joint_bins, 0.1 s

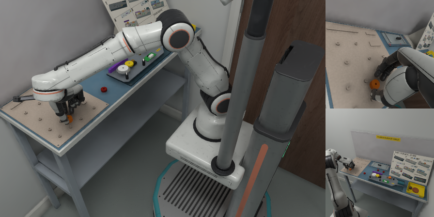R joints -50 25 88 -65 93 85, 534 354 35, 0 0 -100, 64 -77 0, 34, tips 22 39 177, 34 94 178, 9 94 178, -14 57 94, -30 56 85. Torso joints 384. Base. Camera -232 810 872, 40 -59 -70, -83 -56 0

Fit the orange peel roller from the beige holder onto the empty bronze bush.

128 129 129 129 126 130 62 128 128 128 128 128 128 128 128 128 128 128 128 128 128 128 128 128 128 128
